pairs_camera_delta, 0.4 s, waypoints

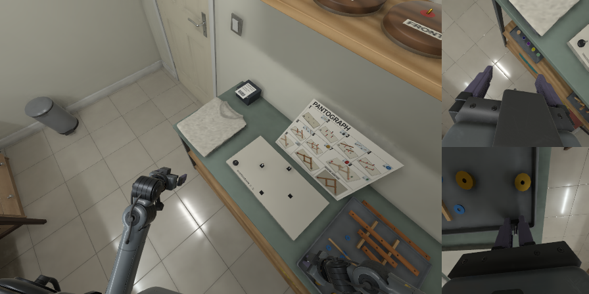R 366 478 690, 0 43 90, -71 64 -30, 17. L -207 121 719, 9 -4 100, 98 21 -8, 94. Base. Camera 864, 0 -43 -90

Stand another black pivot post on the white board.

R: position x=-16 y=-52 z=-37 rotation rx=-0.1 ry=+0.5 rz=+1.1 grip=-7 | L: position x=+0 y=+0 z=+0 | base forward=+0 left=+0 turn_left=+0.0
